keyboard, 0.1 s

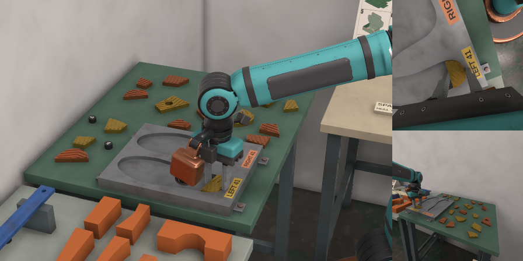R 40 890 1230, 0 100 0, 83 0 -55, 38. Camera 930, 0 52 85, 100 1 0

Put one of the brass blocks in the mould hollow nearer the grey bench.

> z15
